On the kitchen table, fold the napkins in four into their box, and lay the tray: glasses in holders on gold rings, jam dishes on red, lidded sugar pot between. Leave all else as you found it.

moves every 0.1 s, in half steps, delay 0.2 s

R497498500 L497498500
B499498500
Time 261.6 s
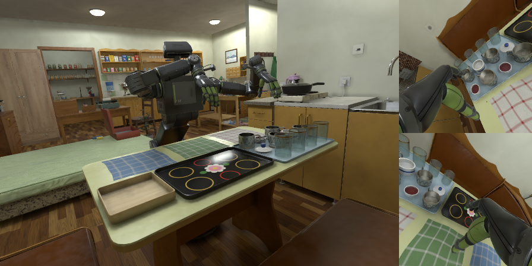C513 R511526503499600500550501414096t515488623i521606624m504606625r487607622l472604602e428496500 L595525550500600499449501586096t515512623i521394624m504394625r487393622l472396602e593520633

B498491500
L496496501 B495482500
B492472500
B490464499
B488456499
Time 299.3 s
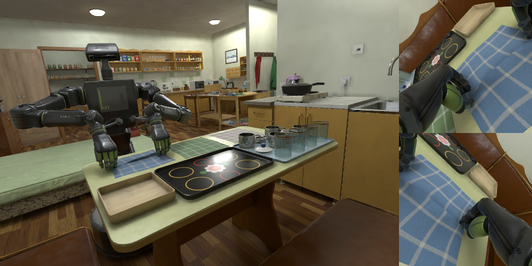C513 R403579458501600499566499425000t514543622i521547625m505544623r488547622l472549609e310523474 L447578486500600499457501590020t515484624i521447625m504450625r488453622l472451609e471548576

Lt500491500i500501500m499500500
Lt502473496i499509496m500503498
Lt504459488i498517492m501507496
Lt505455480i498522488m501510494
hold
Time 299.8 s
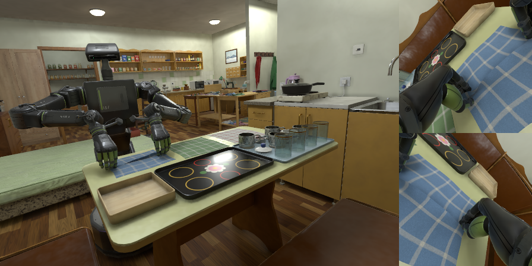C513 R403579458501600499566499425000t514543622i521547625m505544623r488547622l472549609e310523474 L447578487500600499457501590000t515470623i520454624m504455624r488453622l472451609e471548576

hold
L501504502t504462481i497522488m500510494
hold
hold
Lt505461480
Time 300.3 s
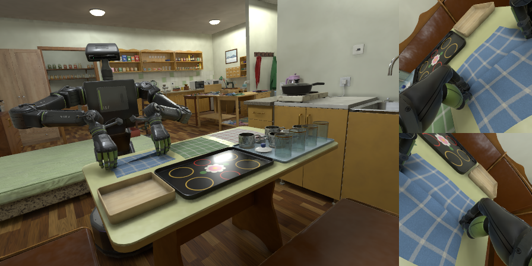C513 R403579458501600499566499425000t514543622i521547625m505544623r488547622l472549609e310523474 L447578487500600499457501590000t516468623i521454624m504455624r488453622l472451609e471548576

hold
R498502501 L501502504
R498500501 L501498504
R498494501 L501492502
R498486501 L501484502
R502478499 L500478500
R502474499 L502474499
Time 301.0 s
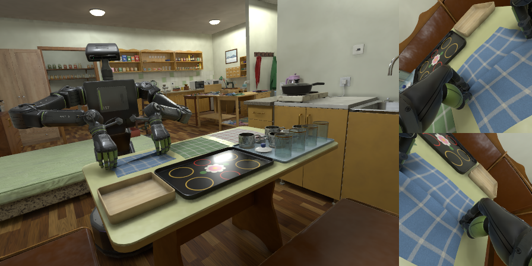C513 R403579458501600500566499425000t514544622i521548625m505544624r488547622l472549609e310522474 L447578487500600499457501590000t516468623i521454624m504454625r488453622l472451609e471548576

R502472499 L503474497
R502474499 L503474497
R502480499 L500480497
Ri497480488m500495495r500504500l500504500
Rt505529483i498482490m500496496
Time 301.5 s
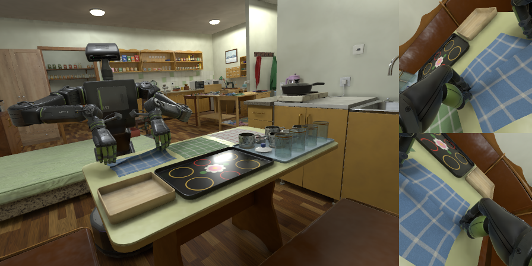C513 R404572457501600500566499425000t514544622i521548625m505544624r488547622l472549609e310519473 L448571486500600499457501590000t516468623i521454624m504454625r488453622l472451609e472545574

Rt503521489i498487493m499498498
Rt502512494i499490496m499500500
Rt501503498i500494498m500502501
R500496503t500495501i500499500m500504502
R501496504t499495501i501500500m499504502r500501500l500501500
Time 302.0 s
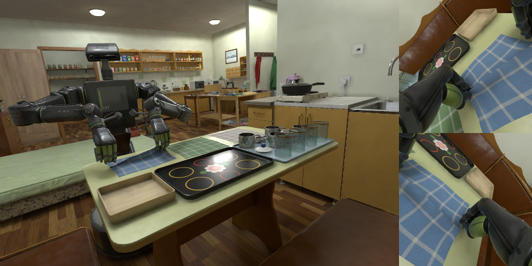C513 R404572457501600500566499425000t515545621i522551626m503547623r488550622l472553609e310519473 L448571486500600499457501590000t516468623i521454624m504454625r488453622l472451609e472545574

R502494506t499495501i501503501m499506502r500503500l500502500
R501494507t500491501i501511501m500511501r500508500l501507500
R501492507t500493502i500510501m500508501r500506500l501506500
R502492509500498500500t500491501i500512500m501510500r500508499l500510500
R502494509t500497501i499504500m501503500r500505500l500505500
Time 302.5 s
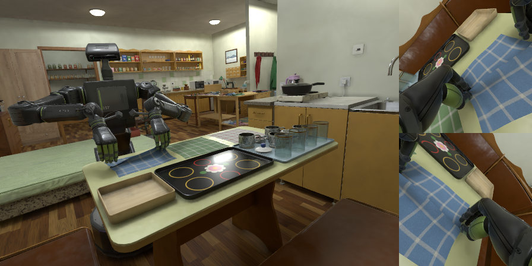C513 R404571458501600500566499425006t514535623i523556627m503556626r488556622l472557609e311519473 L448571486500600499457501590000t516468623i521454624m504454625r488453622l472451609e472545574

R502494509t501494500i499506499m501507499r500509500l500508500
R502494509t501499500i499501499m500502499r500504500l500503500
R502494509t501494500i499506499m500507499r500507500l500507500
R501494507t500499501i499502500m500502500r500502500l500502500
R501494507t500494501i499506500m500507501r500507500l500507500
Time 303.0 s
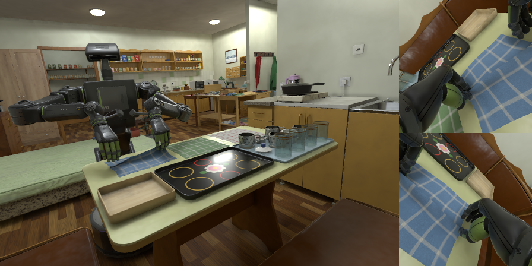C513 R405570460501600500567499426021t515528624i522565626m504565625r488565621l472567609e311519473 L448571486500600499457501590000t516468623i521454624m504454625r488453622l472451609e472545574

R502496509501498502500t500499501i500501500m500502501r500502500l500502500
R502498509t500493500i500506500m500506500r500507500l500507500
R501500507t501499500i500502500m500501500r500501500l500501500
R499504508t501493500i500507500m500506500r500506500l500506500
R499506508t500499500i500501500m500502500r500501500l500501500
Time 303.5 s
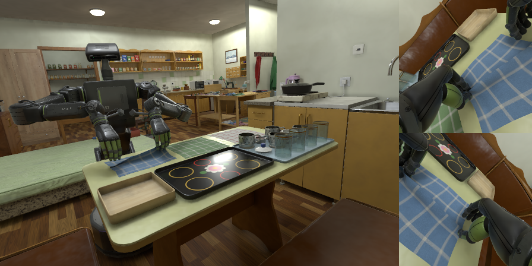C513 R406570462500600500568500426036t515521625i521573626m504573626r488573622l472575609e312519473 L448571486500600499457501590000t516468623i521454624m504454625r488453622l472451609e472545574

R500510506t500494500i500505500m500505500r500505500l500505500
R501512504
R500516503t500497500
R500520503
R498520501
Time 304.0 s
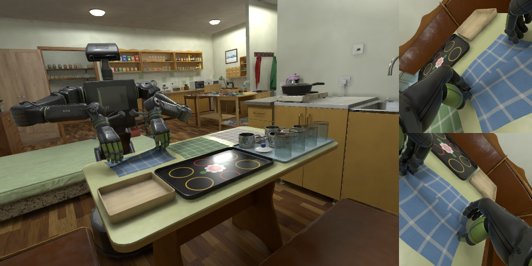C513 R406573463500600500568500426047t515516625i521578626m504578626r488578622l472580609e313520473 L448571486500600499457501590000t516468623i521454624m504454625r488453622l472451609e472545574

R498520501e503502500
R498516501e503502500
R498510501
hold
hold
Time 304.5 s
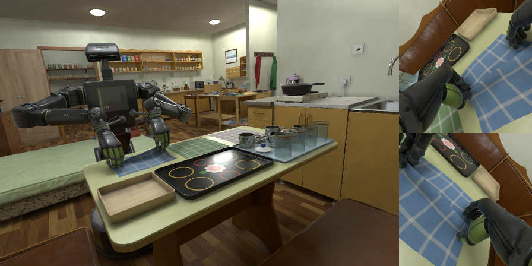C513 R406578463500600500568500426047t515516625i521578626m504578626r488579622l472580609e313522473 L448571486500600499457501590000t516468623i521454624m504454625r488453622l472451609e472545574

R500498500t500502500i500498500m500498500r500499500
Rt500506500i500494500m500494500r500495500l500496500
R500500503
Rt500505500i500494500m500494500r500495500l500496500
Rt500505500i500494500m500494500r500495500l500496500
Ri500494500m500494500r500495500l500496500
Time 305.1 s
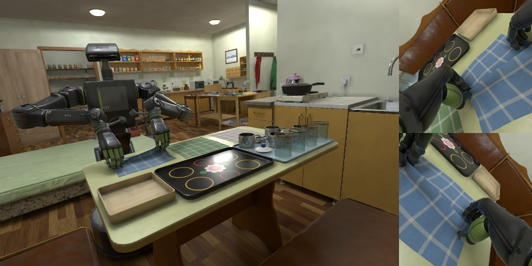C513 R406579463500600500568500426038t515520625i521574626m504573626r488575622l472577609e313522473 L448571486500600499457501590000t516468623i521454624m504454625r488453622l472451609e472545574

Rt500505500i500494500m500494500r500495500l500495500
Rt500505500i500494500m500494500r500495500l500495500
Rt500505500i500494500m500494500r500495500l500495500
Rt500505500i500493500m500494500r500495500l500495500
Rt500505500i500493500m500494500r500495500l500494500
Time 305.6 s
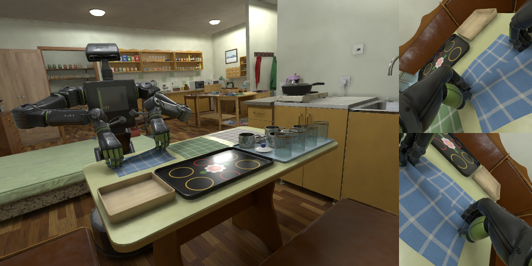C513 R406579463500600500568500426022t515527625i521565626m504564626r488567622l472571609e313522473 L448571486500600499457501590000t516467623i521454624m504454625r488453622l472451609e472545574

Rt500505499i500493499m500494499r500495500l501494500
Rt500506499i500493499m500494499r500495500l501494500
Ri500493500m500494500r500495500l500494500
Ri500494499m500495500r500495500l500494500
Rt500505500i500492498m500494500r500495500l500494500
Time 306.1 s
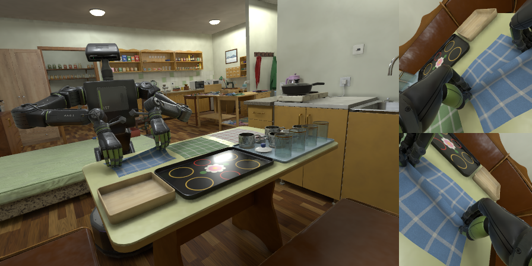C513 R406579463500600500568500426006t515533624i521556626m504554625r488559622l473561609e313522473 L448571486500600499457501590000t516467623i521454624m504454625r488453622l472451609e472545573

Rt500502499i499495498m500498499r500492500l500492500
Rt502518494i498488496m501495497r500492500l500493500
Rt504534484i497480491m501490494
Rt506542477i497473487m502487493
hold
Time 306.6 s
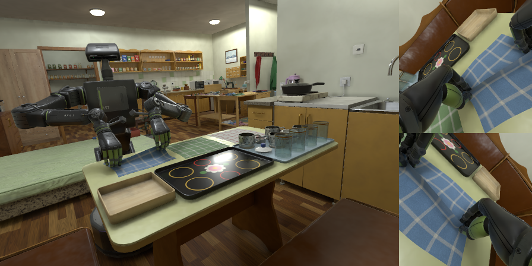C513 R406578463500600500568500426001t515535624i521552626m504550626r488549622l472551610e313522473 L448571486500600499457501590000t516467623i521454624m504454625r488453622l472451609e472545573

hold
Rt506537478i496473486m503489494
hold
Rm503488494
Rm502487493
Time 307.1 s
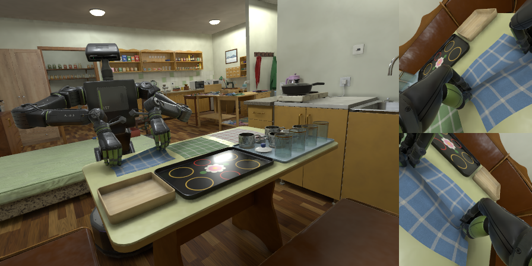C513 R406579463500600500568500426000t515541623i522551626m502548625r488547622l472549610e313522473 L448571486500600499457501590000t516467623i521454624m504454625r488453622l472451609e472545573

Rt505537478
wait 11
R499496498
R499492498 L500496503
R499484496 L501494502
R500480494 L501492502
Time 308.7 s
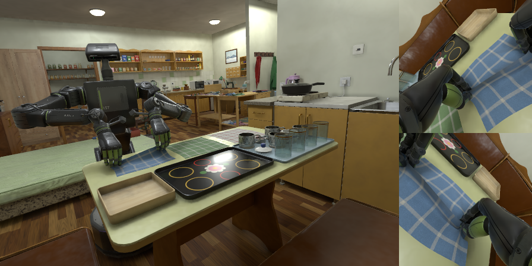C513 R406578463500600500568500426000t516541623i522552626m503548626r488547622l472549610e313522473 L448571486500600499457501590000t516467623i521454624m504454625r488453622l472451609e472545573

R501476492498502501500 L500492500
R501472492 L502490499
R499468490t505537478 L504486499
R501466489 L503480497
R502464485 L503474495
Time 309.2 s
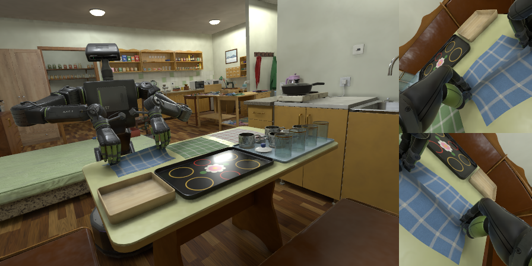C513 R406572460500600500567500426000t516541623i522552626m503548626r488547622l472549610e313519473 L448569485500600499457501590000t516467623i521454624m504454625r488453622l472451609e472544573

R505462485 L506468492501500502500
R505460485 L509464492
R505460485 L509460489
R507460483e509476498 L509460489
R508460482499500498500 L511460488499500498500
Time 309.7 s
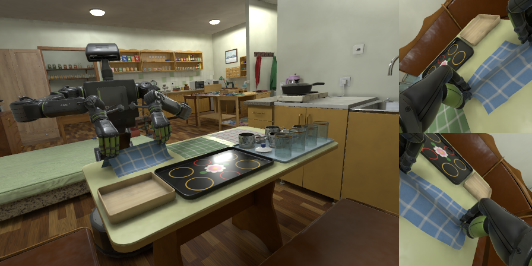C513 R408562456500600500567500426000t516541623i522552626m503548626r488547622l472549610e315515472 L450561483499600500457500590000t516467623i521453624m503454625r488453622l472451609e472540569

R510462481497500497500 L511462485497500497500
R511464479 L514462482497500497500
R511466477496500498500 L517466480496500498500
R514466474495500497500 L518468479495500497500
R516468476493500495500 L517468477495500497500
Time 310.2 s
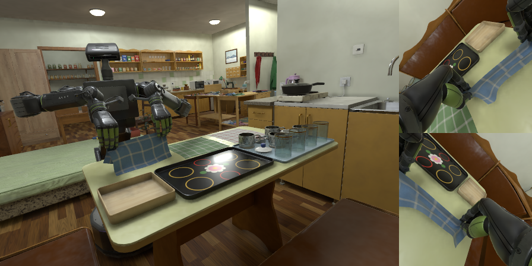C513 R411554451501600499567498426000t516541623i522552626m503548626r488547622l472549610e317511472 L453552478501600498457502590000t516467623i521453624m503454625r488453622l472451609e472536565

R514468477495500494500 L517466477495500497500
R511470479496500495500 L515470481495500497500
R508474482496500498500 L514474485495500497500
R508482488496500498500 L509482489496500498500
R505490493 L506488495
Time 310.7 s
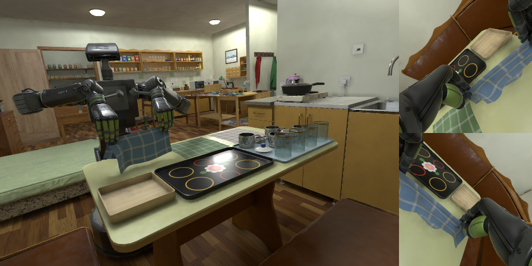C513 R415546445505600495567493426000t516541623i522552626m503548626r488547622l472549610e320508472 L457545472503600494457507590000t516467623i521453624m503454625r488453622l472451609e472532562

hold
L501496502
R497498500
hold
hold
